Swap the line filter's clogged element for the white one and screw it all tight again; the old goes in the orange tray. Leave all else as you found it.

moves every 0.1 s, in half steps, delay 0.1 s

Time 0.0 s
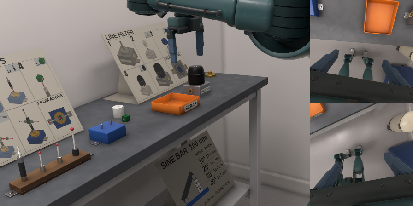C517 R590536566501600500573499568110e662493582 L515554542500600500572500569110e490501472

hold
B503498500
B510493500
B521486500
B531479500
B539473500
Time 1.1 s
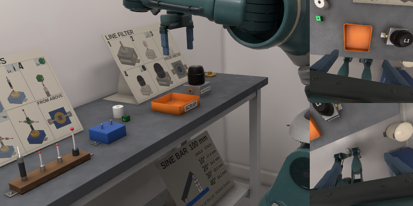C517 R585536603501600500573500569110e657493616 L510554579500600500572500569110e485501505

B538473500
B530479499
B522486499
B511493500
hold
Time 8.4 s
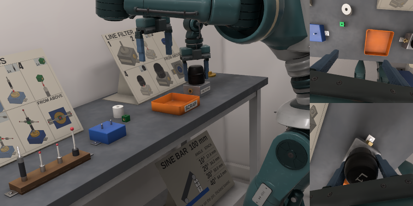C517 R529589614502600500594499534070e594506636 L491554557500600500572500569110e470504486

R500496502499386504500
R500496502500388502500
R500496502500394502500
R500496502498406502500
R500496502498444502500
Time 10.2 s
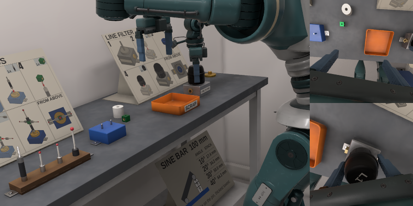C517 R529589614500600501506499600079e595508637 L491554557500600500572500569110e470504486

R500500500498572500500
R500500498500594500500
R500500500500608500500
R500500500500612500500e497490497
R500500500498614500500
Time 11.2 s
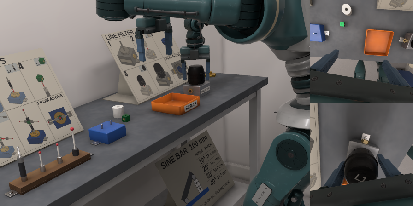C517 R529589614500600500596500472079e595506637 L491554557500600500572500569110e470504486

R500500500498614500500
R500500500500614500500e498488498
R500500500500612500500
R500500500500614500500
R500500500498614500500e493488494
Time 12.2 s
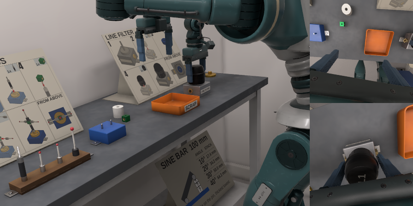C517 R529589614500600500429500430079e593501635 L491554557500600500572500569110e470504486

R500500500500570500500
R500500500498536500500
hold
hold
R500500500500500500475
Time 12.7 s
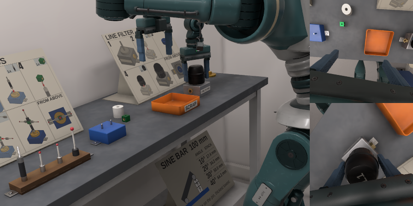C517 R529589614500600499406500465079e592500634 L491554557500600500572500569110e470504486

hold
hold
hold
R502500500502486500500
R502498500502456500500e502496500
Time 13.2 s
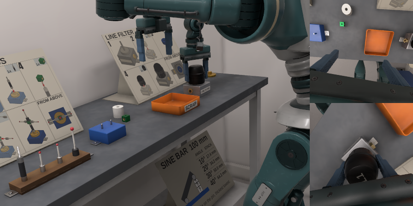C517 R529589614500600500407500464070e592500634 L491554557500600500572500569110e470504486

R502498500500424500500
R502498500500402500500
R502496500500392500500
R502496500502386500500
R502496500502386500500e503506503
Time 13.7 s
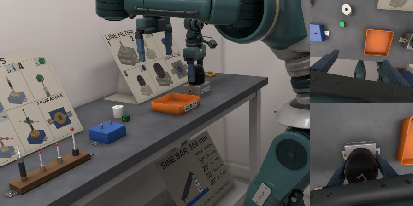C517 R529589614500600500469500405070e594503636 L491554557500600500572500569110e470504486

R502496500502386500500
R502496500502386500500
R502496500502386500500
R502496500502386500500e500502500
R500496500502386502500
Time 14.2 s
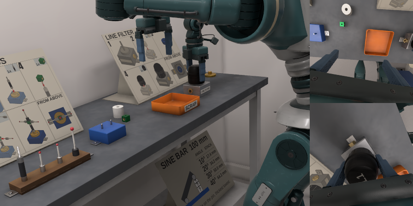C517 R529589614501600499557499418070e594505636 L491554557500600500572500569110e470504486

R500496500502386502500
R500496500502386502500
R500496500502386502500
R500496500501384504500e505500503
R500496500501386504500
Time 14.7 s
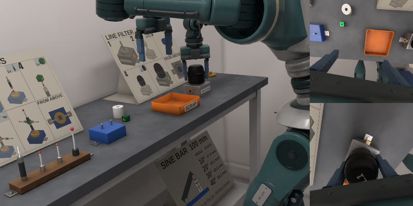C517 R529589614502600500600498508070e595507637 L491554557500600500572500569110e470504486

R500496498499386504500
R500496498499386504500
R500496498500388502500
R502496498498392502500e507502504
R502496498498402502500
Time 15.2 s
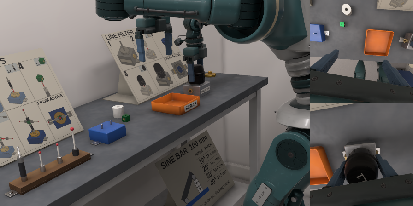C517 R529589614501600501544499590070e595508637 L491554557500600500572500569110e470504486

R502496498498424502500
R502496498498460500500
R502496498498488500500
hold
hold
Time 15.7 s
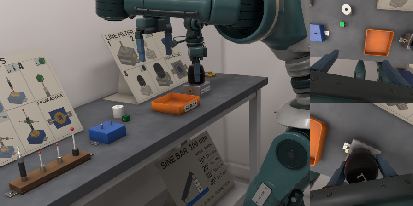C517 R529589614500600501500499600070e596509637 L491554557500600500572500569110e470504486

R500500500500500500500
hold
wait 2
R500500500500500500510
R500500500500500500509
hold
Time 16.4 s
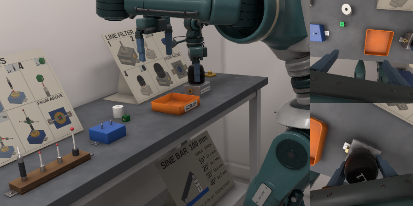C517 R529589614500600501500499600074e596509637 L491554557500600500572500569110e470504486

hold
R500500500500510500500
R502498498498538500500
R502498498498570500500
R500500500498594500500
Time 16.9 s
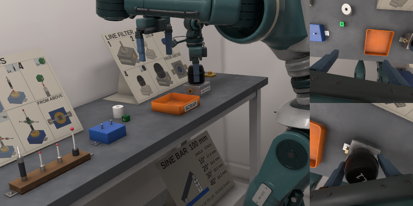C517 R529589614500600500512500599079e596509637 L491554557500600500572500569110e470504486

R500502500500608500500
R500502500500612500500e497490497
R500500500500612500500
R500500500498612500500
R500500500498614500500
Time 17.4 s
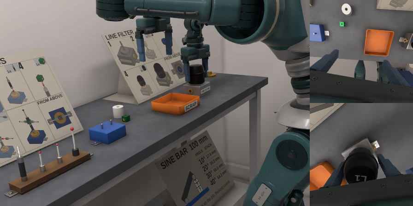C517 R529589614500600500588500548079e595507637 L491554557500600500572500569110e470504486

R500500500500614500500
R500500500500614500500e497488497
R500500500500612500500
R500500500498612500500
R500500500498614500500
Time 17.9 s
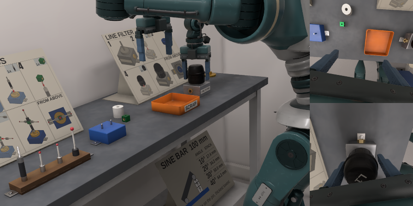C517 R529589614500600500580500441079e595506637 L491554557500600500572500569110e470504486

R500500500500614500500
R500498500500614500500e493484494
R500500500500614500500
R500500500500614500500
R500500500498614500500
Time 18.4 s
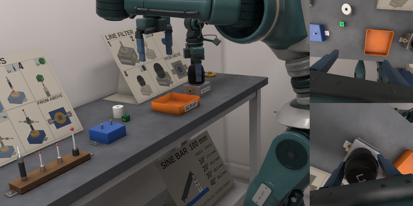C517 R529589614500600500489500401079e594503636 L491554557500600500572500569110e470504486

R500498500498612500500
R500500500500610500500
R500500500500600500500
R500500500498582500500
R500500500498548500500
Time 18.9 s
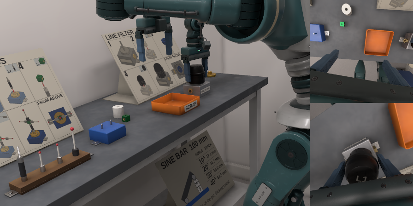C517 R529589614500600500416500446079e593501635 L491554557500600500572500569110e470504486

hold
hold
R500500500502498500475
hold
R500500500500500500500
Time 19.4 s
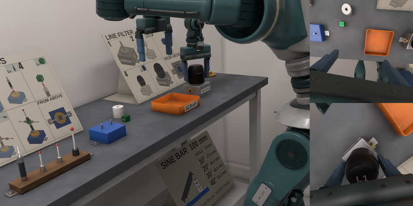C517 R529589614500600500407500465072e593501635 L491554557500600500572500569110e470504486

Re497494497
R502500500500492498500
R502498500500462498500
R502498500500432498500
R502496500502406500500
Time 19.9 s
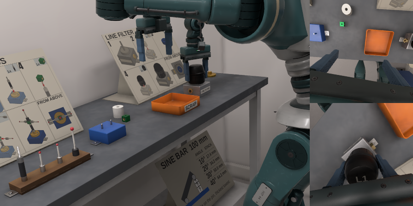C517 R529589614500600500411500454070e593500635 L491554557500600500572500569110e470504486

R500496500502392500500
R500496500502388500500
R500496500502388500500
R500496500502386500500e500502500
R500496500502386500500
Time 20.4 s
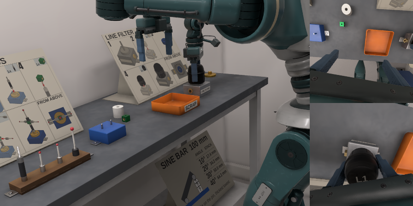C517 R529589614500600499485499401070e595504636 L491554557500600500572500569110e470504486

R500496500502386500500
R500496500503386503500
R500496500502386502500
R500496498502386502500e500498500
R500496498502386502500
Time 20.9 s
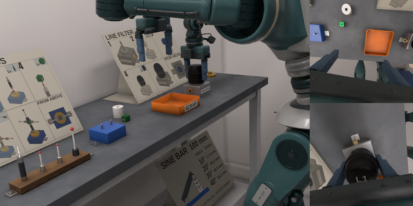C517 R529589614501600499578498437070e595506637 L491554557500600500572500569110e470504486

R500496498501386504500
R500496498501386504500
R500496498501386504500
R500496498499388504500
R501496496499386504500
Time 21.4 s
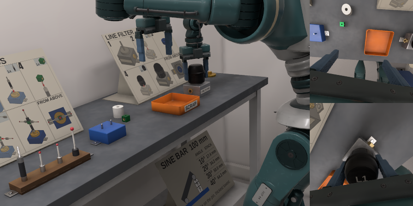C517 R529588614501600501590499544070e595508637 L491554557500600500572500569110e470504486

R503496497500386502500e507502504
R503496497498390502500
R502496498498400502500
R502500498500418500500
R500500500500452500500e500498500
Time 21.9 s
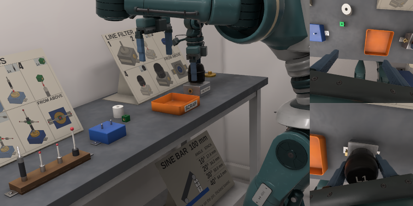C517 R529588614500600500522500598070e596509638 L491554557500600500572500569110e470504486

hold
R500500500
hold
R500496500
R500478500
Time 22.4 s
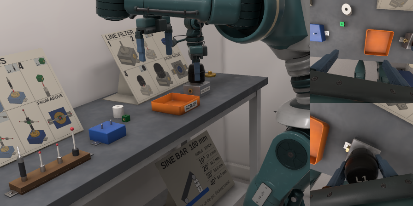C517 R529588614500600499501501600070e596509638 L491554557500600500572500569110e470504486

R500456500
R500438500500502500500
R502430502500514500500
R508436512500552498500
R515450526500588498500e524464503
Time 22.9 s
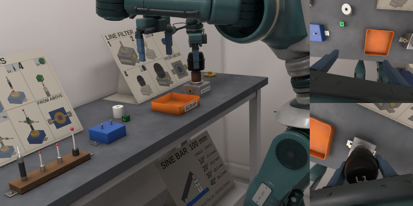C517 R530573615500600500517500599070e599501638 L491554557500600500572500569110e470504486

R526472547500608500500e537470508
R537492564500614500500e552486516
R541500573498614500500e554494516
R541502571498614500500e550494514
R537508564500614500500e541494509
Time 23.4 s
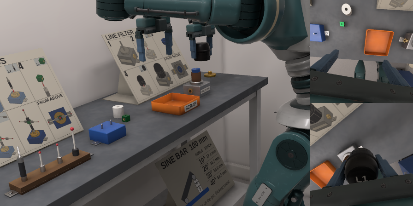C517 R539569631500600499593500536070e611497641 L491554557500600500572500569110e470504486

R531520554500616500500
R522540538500616500500
R514558522500616500500
R506572510500614500500
R502576502500604500500e484522500
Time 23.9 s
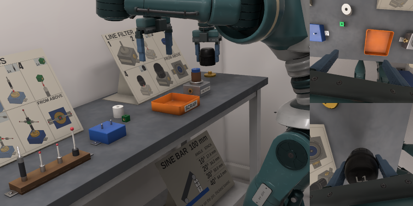C517 R545579639500600500583500445070e615499643 L491554557500600500572500569110e470504486

R500574500500572500500
R498566500500540500500
R500560500500516500500
R500550500
R500534498
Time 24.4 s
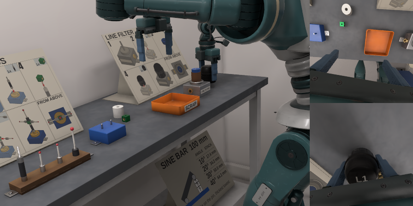C517 R545598640501600500550500413070e611507643 L491554557500600500572500569110e470504486

R500518500
R500508500
hold
R500498500500502500500
R500498500
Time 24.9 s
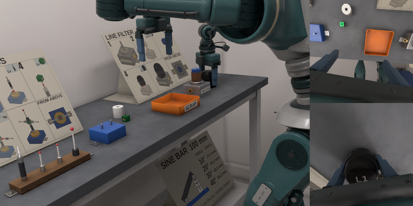C517 R545601640500600500550500413070e610510643 L491554557500600500572500569110e470504486

hold
R500500500500500500512
hold
hold
hold
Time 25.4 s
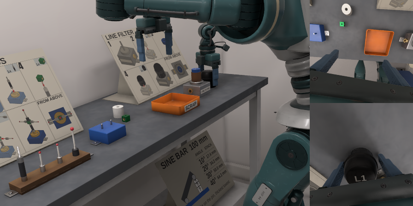C517 R544601640500600500549500413082e610510643 L491554557500600500572500569110e470504486

R500496500
R500480500
R500462500
R500444500
R500434500500504500497
R500432500500524500497e513456497
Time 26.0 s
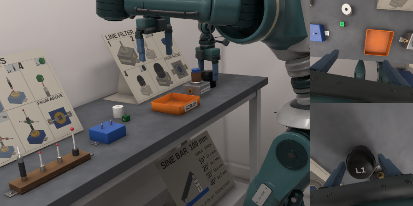C517 R544592640500600500549500413082e612504643 L491554557500600500572500569110e470504486

R500436500498550500494
R500438498498578500500
R499442496500598500496
R492452490500606500500
R486466478498608500495
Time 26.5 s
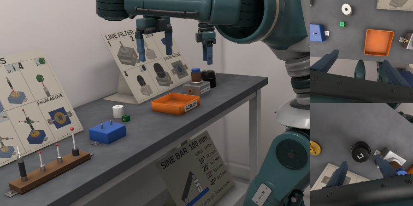C517 R544575639500600500488500401070e614495641 L491554557500600500572500569110e470504486

R479482464498608500500e475468484
R475494455500608500495
R470500450500608500500
R469502448498608500495
R469504446498608500500
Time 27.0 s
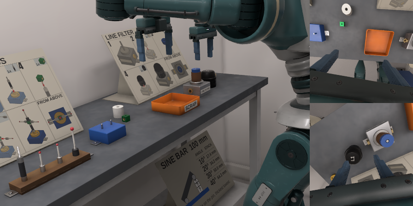C517 R538572628500600500411500455056e605488637 L491554557500600500572500569110e470504486

R469504446500606500496
R472504451500598500500
R475504457498586500500e462478471
R482504469498564500500e470484477
R488500481500540500500
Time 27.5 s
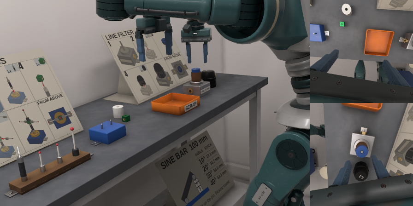C517 R530573616500600500408501539051e594483630 L491553557500600500572500569110e470504486

R496500491500520500500
R498500498
hold
hold
R500512500
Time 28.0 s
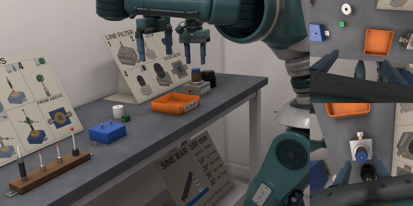C517 R529573614501600500414500551051e593483629 L491554557500600500572500569110e470504486

R500524500
R500532500
R500530500500500502500
R500520500
R500510500
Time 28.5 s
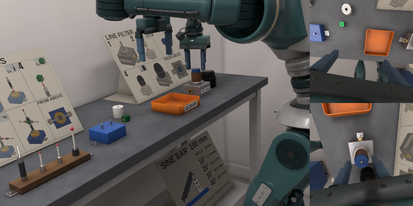C517 R529580614500600500414500551051e592486629 L491554557500600500572500569110e470504486

hold
hold
R500500500500500500468
hold
hold
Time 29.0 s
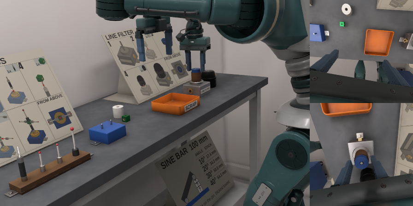C517 R529580614500600500414500551037e591486629 L491554557500600500572500569110e470504486

hold
hold
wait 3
R500498500500468500500
R500498500500434500500
R500496500502406500500
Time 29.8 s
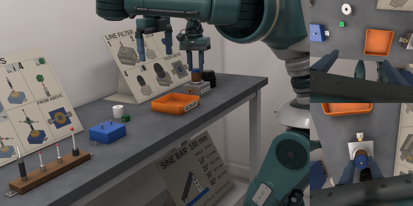C517 R529580614500600500410500544034e592487630 L491554557500600500572500569110e470504486

R500496500502394500500
R500496500502388500500
R500496500502388500500
R500496500502388500500e506512508
R500496500502386500500
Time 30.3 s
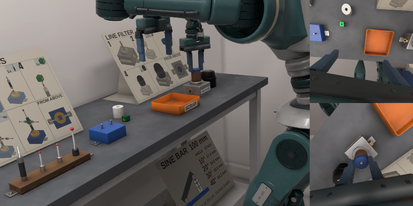C517 R529580614500600500417500444034e594493633 L491554557500600500572500569110e470504486

R500496500502386500500
R500496500502388500500
R500496500502386500500
R500496500502386500500e502506502
R500496500502386500500
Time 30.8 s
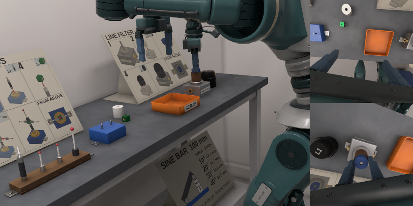C517 R529580614500600500506500400034e595497635 L491554557500600500572500569110e470504486

R500496500502386500500
R500496500502386502500
R500496500502388502500
R500496500502388502500
R500496500502386502500e505504503
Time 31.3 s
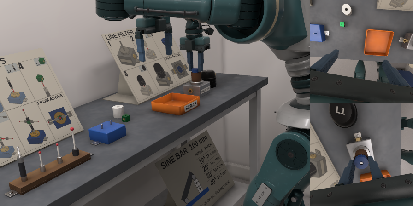C517 R529580614500600500589500454034e596501637 L491554557500600500572500569110e470504486

R500496500502386502500
R500496500502386502500
R500496500502388500500
R500496500502386500500e505506503
R500496500502386500500
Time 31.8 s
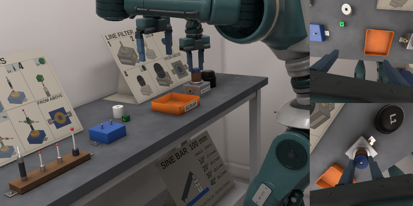C517 R529580614500600500585500553034e597504637 L491554557500600500572500569110e470504486

R500496500500388500500
R500496500500402500500e500500500
R500496500502418500500
R500496500502452500500
R500496500500482500500
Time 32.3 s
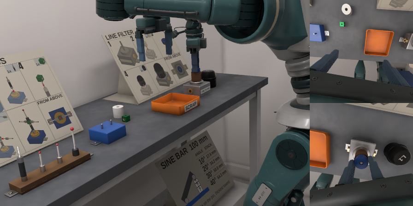C517 R529580614500600500514500599034e597505638 L491554557500600500572500569110e470504486

hold
hold
R500500500
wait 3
R500500500500500500510
R500500500500500500509
